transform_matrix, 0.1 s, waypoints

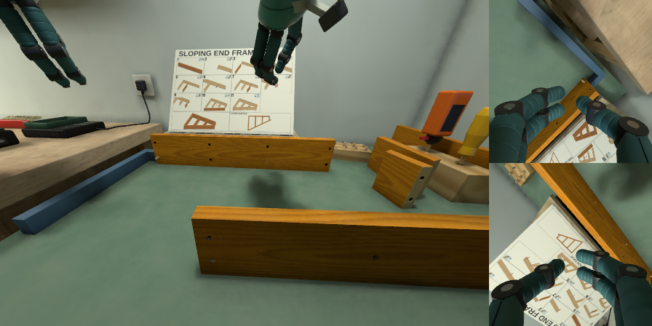R 570 -61 264, 70 -2 -71, -51 69 -52, 13, tips 0 -15 145, 12 14 146, -12 14 147. L 519 303 255, 35 1 -94, 79 54 30, 12, tips 0 15 146, 12 -15 147, -12 -14 147. Base. Head 0 25. Camera 198 0 233, 91 0 -42, 0 -100 0
right matrix: -0.497 -0.506 0.704 0.570 -0.728 0.685 -0.021 -0.061 -0.472 -0.523 -0.709 0.264; gripper: 0.013; thumb: 0.000 -0.015 0.145; index: 0.012 0.014 0.146; middle: -0.012 0.014 0.147
left matrix: -0.510 0.785 0.351 0.519 0.840 0.542 0.007 0.303 -0.185 0.298 -0.936 0.255; gripper: 0.012; thumb: 0.000 0.015 0.146; index: 0.012 -0.015 0.147; middle: -0.012 -0.014 0.147
base: 0.000 0.000 0.000
head: 0.000 0.435

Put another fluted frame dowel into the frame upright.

right matrix: -0.646 -0.354 0.676 0.611 -0.462 0.886 0.022 -0.118 -0.607 -0.299 -0.736 0.238; thumb: 0.000 -0.015 0.146; index: 0.012 0.015 0.146; middle: -0.012 0.014 0.146
left matrix: -0.510 0.785 0.351 0.519 0.840 0.542 0.008 0.303 -0.184 0.298 -0.937 0.255; gripper: 0.013; thumb: 0.000 0.015 0.145; middle: -0.012 -0.015 0.147
head: -0.001 0.429
